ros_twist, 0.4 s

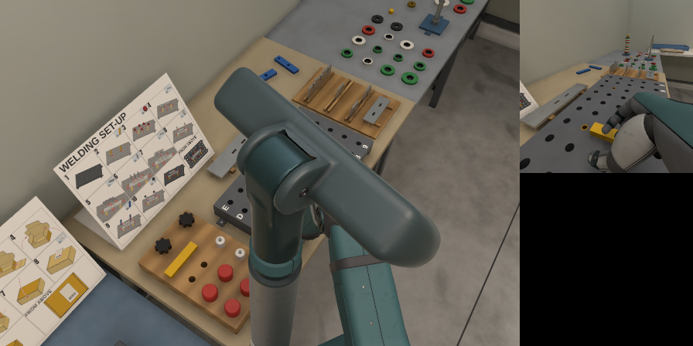R 187 653 917, -37 52 -77, 82 58 0, 18, tips 15 24 124, 15 70 125, 7 44 73. Base. Camera -164 -21 2050, 24 55 -80, 91 -41 0

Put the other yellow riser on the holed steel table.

twist: {linear: {x: -0.160, y: -0.027, z: 0.010}, angular: {x: -0.02, y: -0.02, z: 0.26}}
gripper: {position: 0.018}
thumb: {thumb_x: 0.000, thumb_y: 0.000, thumb_z: 0.000}
index: {index_x: 0.000, index_y: 0.000, index_z: 0.000}
middle: {middle_x: 0.000, middle_y: 0.000, middle_z: 0.000}
cmd_vel: {linear: {x: 0.000, y: 0.000}, angular: {z: 0.000}}
